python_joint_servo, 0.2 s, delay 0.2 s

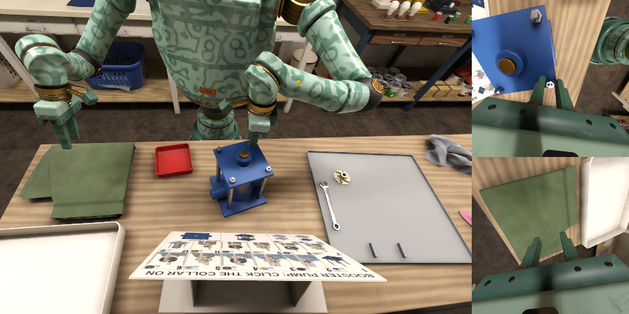R joints 22 35 -9 122 160 141 -134, 445 -315 172, 34 -2 -94, 91 25 33, 38. L joints 60 43 -61 127 125 -137 -136, 356 175 190, -1 0 -100, -99 -12 1, 21. Torso joints 390. Base. Camera 770 148 660, -59 -2 -81, -14 99 8
right.servo_j([0.386, 0.608, -0.151, 2.134, 2.790, 2.468, -2.339])
right.gripper.move(0.038)
left.servo_j([1.044, 0.751, -1.061, 2.220, 2.177, -2.400, -2.372])
left.gripper.move(0.021)
torso.move(0.390)
base.move(0.000, 0.000, 0.000)

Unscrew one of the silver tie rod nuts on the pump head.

right.servo_j([0.384, 0.608, -0.151, 2.135, 2.790, 2.467, -2.338])
left.servo_j([1.042, 0.750, -1.061, 2.228, 2.172, -2.406, -2.382])
left.gripper.move(0.000)
